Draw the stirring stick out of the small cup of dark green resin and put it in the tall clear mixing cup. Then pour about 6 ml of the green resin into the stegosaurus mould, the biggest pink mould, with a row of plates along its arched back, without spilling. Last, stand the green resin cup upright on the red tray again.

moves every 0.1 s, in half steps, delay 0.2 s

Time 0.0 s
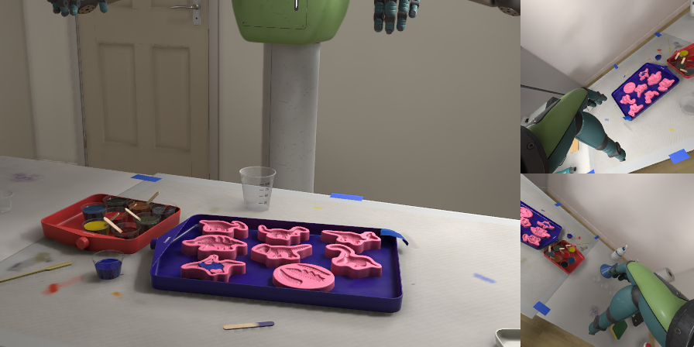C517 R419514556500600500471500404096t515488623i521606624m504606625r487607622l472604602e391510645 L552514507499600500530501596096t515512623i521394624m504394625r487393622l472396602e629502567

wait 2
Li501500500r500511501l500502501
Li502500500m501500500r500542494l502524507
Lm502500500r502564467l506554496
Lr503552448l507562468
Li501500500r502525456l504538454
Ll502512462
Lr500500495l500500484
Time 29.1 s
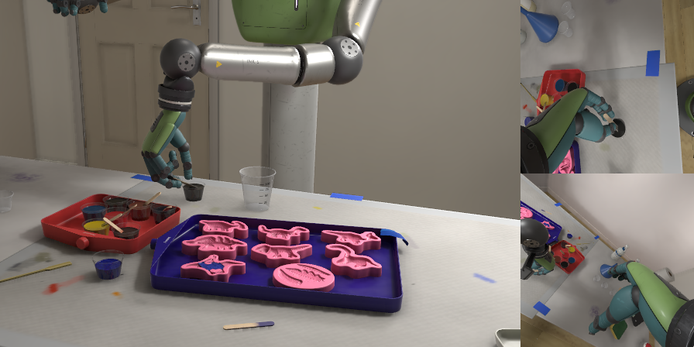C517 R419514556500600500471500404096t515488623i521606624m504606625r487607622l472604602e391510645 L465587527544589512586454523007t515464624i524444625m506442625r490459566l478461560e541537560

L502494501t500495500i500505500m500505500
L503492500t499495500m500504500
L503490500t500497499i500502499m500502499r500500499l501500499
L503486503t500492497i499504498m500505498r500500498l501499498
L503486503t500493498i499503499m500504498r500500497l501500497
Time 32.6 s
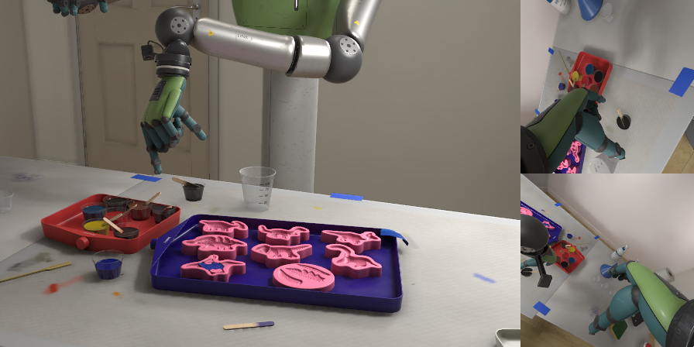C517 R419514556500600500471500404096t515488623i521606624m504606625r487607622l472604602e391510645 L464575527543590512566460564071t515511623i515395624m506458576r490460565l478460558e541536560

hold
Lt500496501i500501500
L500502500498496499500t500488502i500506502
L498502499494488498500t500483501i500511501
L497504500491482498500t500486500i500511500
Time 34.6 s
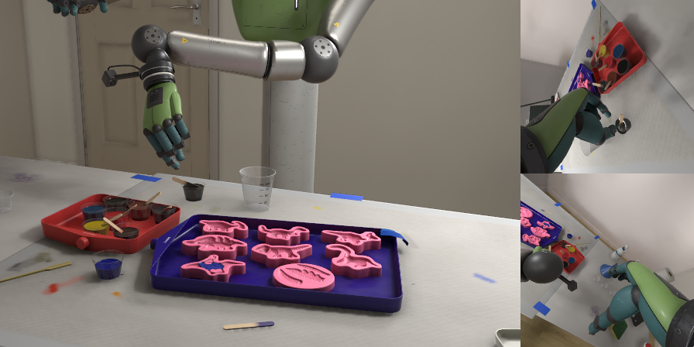C517 R419514556499600500471500404096t515488623i521606624m504606625r487607622l472604602e391510645 L463579527540591512510483598007t515469624i516439625m506456574r490460566l479461559e529537567

L498504499490478497500t500497500i499500500m500500501e482480493
L498504499490478497500t500497499i500503499m501500500e481478495
L497504500490478497500t500501501i500497501m500500501e478480498
L498504499488478498500e478478498
L497504500490480497500e480482499
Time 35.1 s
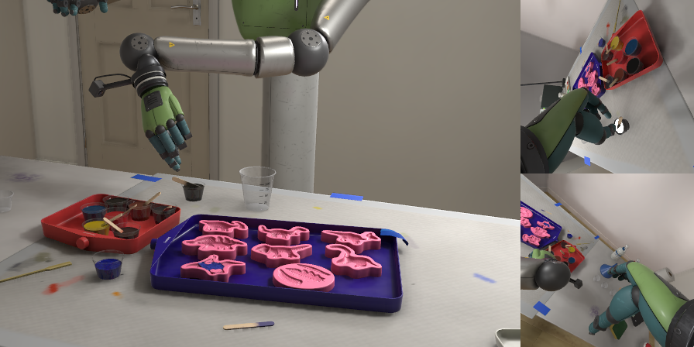C517 R419514556499600500471500404096t515488623i521606624m504606625r487607622l472604602e391510645 L462581526540591511486494599005t515468624i516440625m506457574r490460566l479461559e523533566

L497502500491484498500e482486503
L500502500496490499500e490492502
hold
L500500500
hold
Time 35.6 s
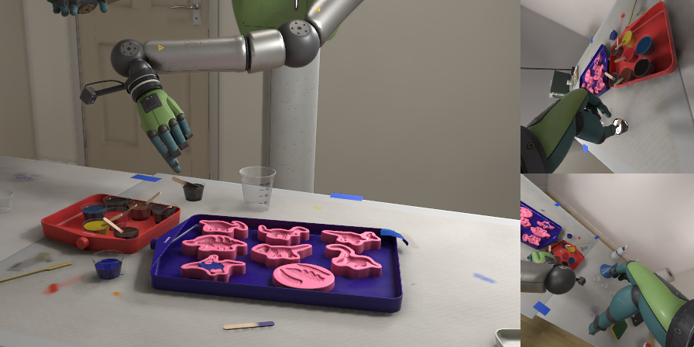C517 R419514556500600500471500404096t515488623i521606624m504606625r487607622l472604602e391510645 L462581526540591510476500597007t515469625i516438626m506456574r490460566l479461559e520530567

hold
hold
hold
L500504500503502503500
L500510500506504502500e506496492
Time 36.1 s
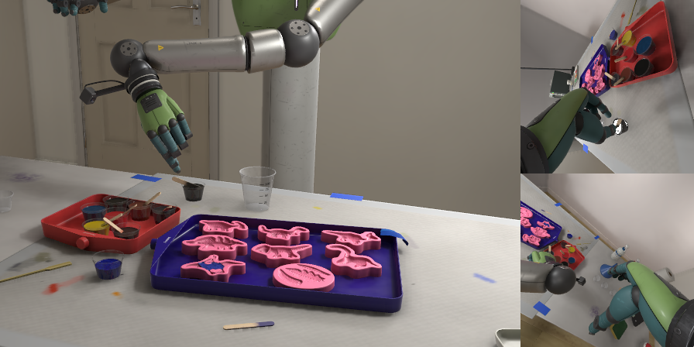C517 R419514556500600500471500404096t515488623i521606624m504606625r487607622l472604602e391510645 L462581527540591510476500597007t515469625i516438626m506456574r490460566l479461559e520530567

L500514500509504502500e505494491
L501516498509504502500e505496494
L500518500e504498495
L500518500e501498498
L500516500e500498497
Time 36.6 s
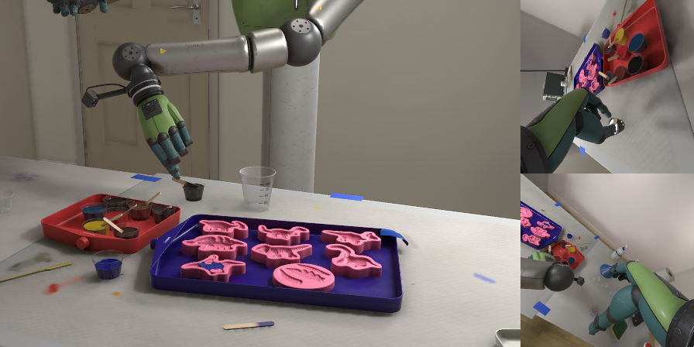C517 R419514556500600500471500404096t515488623i521606624m504606625r487607622l472604602e391510645 L462585527539591515479493598007t515469625i516438626m506456574r490460566l479461559e521529565

L500514500502500501500e500498497
L501508498e501498498
hold
hold
hold
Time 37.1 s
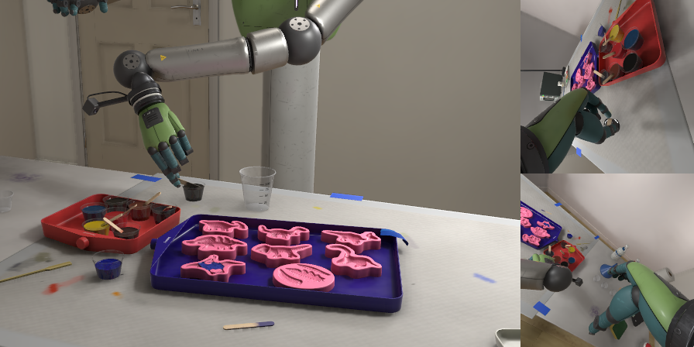C517 R419514556500600500471500404096t515488623i521606624m504606625r487607622l472604602e391510645 L462588527539591515479492598007t515469625i516438626m506456574r490460566l479461559e521528565

Lt500494500i500506500
hold
Lt500494500i500507500
Lt500494500i501507500
Lt500494500
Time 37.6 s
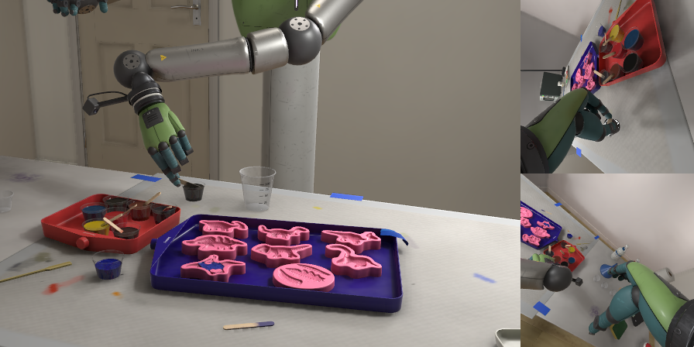C517 R419514556500600500471500404096t515488623i521606624m504606625r487607622l472604602e391510645 L462588527539591515479492598000t515463625i516444626m506456574r490460566l479461559e521528565

Lt500497499
Lt500494498i501507498m500500499
Lt501491496i501508497m500500497r500500497l500500497
hold
Lt501490497i501508497m500500497
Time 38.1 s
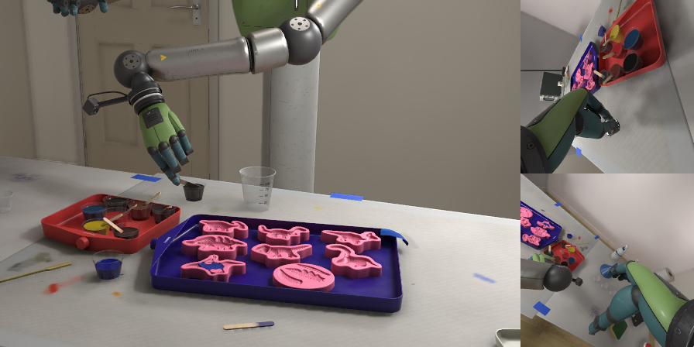C517 R419514556500600500471500404096t515488623i521606624m504606625r487607622l472604602e391510645 L462588527539591515479492598000t515461625i517448626m506456573r490460565l479461559e521528565

Lt501492497m500500497r500500497l500500498
L500490500t501492498m500500497l501499498
L500472500e505482484
L504452498m500500497r499499497l500499498e512466469
L513436497e521460461
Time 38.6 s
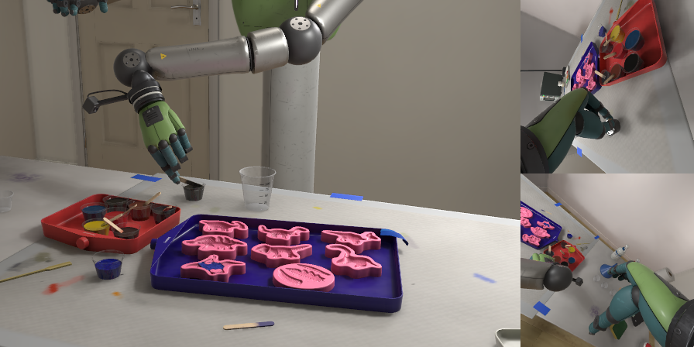C517 R419514556500600500471500404096t515488623i521606624m504606625r487607622l472604602e391510645 L462585527539591515479493598000t515460624i516448626m506456569r491460561l479460555e521527563

L522422495499500502500e538466456
L533416494499500507500m500499498r500499499l500499499e555464451
L543430491497502516500e578460445
L550456489496506525500e600468447
L552480490495506532500e610490463
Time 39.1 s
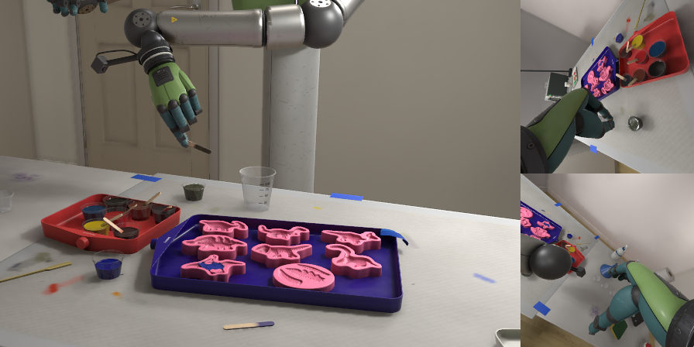C517 R419514556500600500471500404096t515488623i521606624m504606625r487607622l472604602e391510645 L469566525533594513481493598000t515460625i516448626m506455565r490459558l478459553e534516550

L550492492494506536500
L549498493495506537500
L550498492495506537500
L550500492494506536500
L548502492494506536500
